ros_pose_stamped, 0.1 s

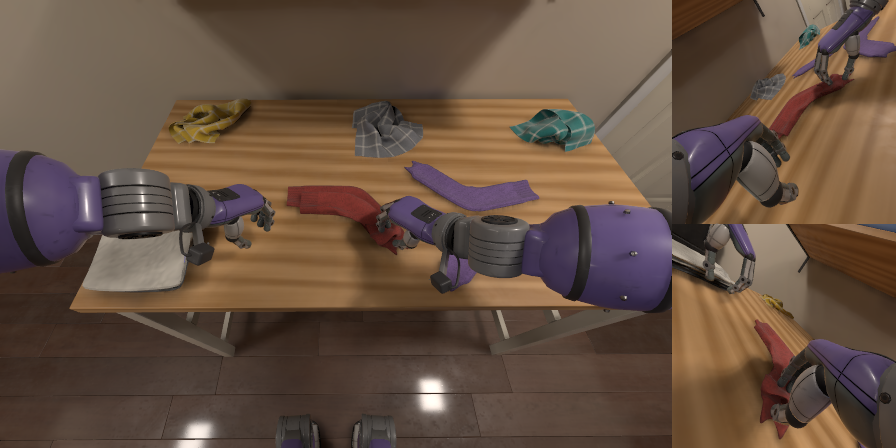R 441 -113 821, 21 15 -97, 77 58 26, 25, tips 15 27 124, 21 67 125, 4 67 125, -12 68 122. L 419 150 862, 1 -1 -100, -82 57 -1, 32, tips 15 -23 124, 21 -70 125, 4 -70 125, -13 -70 121. Base. Head 0 57. Camera 153 0 1307, 54 0 -84, 0 -100 0
right_pose: {position: {x: 0.4406, y: -0.1129, z: 0.8207}, orientation: {x: 0.444, y: 0.887, z: 0.115, w: 0.059}}
right_gripper: {position: 0.0252}
right_thumb: {thumb_x: 0.0149, thumb_y: 0.0271, thumb_z: 0.1242}
right_index: {index_x: 0.0209, index_y: 0.0672, index_z: 0.1254}
right_middle: {middle_x: 0.0041, middle_y: 0.0674, middle_z: 0.1254}
right_ring: {ring_x: -0.0124, ring_y: 0.0678, ring_z: 0.1218}
left_pose: {position: {x: 0.4189, y: 0.1502, z: 0.8621}, orientation: {x: -0.461, y: 0.887, z: -0.004, w: 0.001}}
left_gripper: {position: 0.0317}
left_thumb: {thumb_x: 0.0149, thumb_y: -0.0235, thumb_z: 0.1241}
left_index: {index_x: 0.0210, index_y: -0.0703, index_z: 0.1251}
left_middle: {middle_x: 0.0039, middle_y: -0.0700, middle_z: 0.1251}
left_ring: {ring_x: -0.0127, ring_y: -0.0703, ring_z: 0.1213}
base: {forward: 0.0000, left: 0.0000, turn_left: 0.000}
head: {pan: -0.001, tilt: 0.999}

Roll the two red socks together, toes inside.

right_pose: {position: {x: 0.4426, y: -0.1118, z: 0.8192}, orientation: {x: 0.445, y: 0.886, z: 0.115, w: 0.059}}
right_gripper: {position: 0.0173}
right_thumb: {thumb_x: 0.0149, thumb_y: 0.0314, thumb_z: 0.1243}
right_index: {index_x: 0.0209, index_y: 0.0624, index_z: 0.1253}
right_middle: {middle_x: 0.0041, middle_y: 0.0626, middle_z: 0.1254}
right_ring: {ring_x: -0.0124, ring_y: 0.0631, ring_z: 0.1218}
left_pose: {position: {x: 0.4192, y: 0.1502, z: 0.8621}, orientation: {x: -0.461, y: 0.887, z: -0.004, w: 0.001}}
left_index: {index_x: 0.0207, index_y: -0.0700, index_z: 0.1249}
left_middle: {middle_x: 0.0038, middle_y: -0.0701, middle_z: 0.1251}
base: {forward: 0.0000, left: -0.0001, turn_left: 0.000}
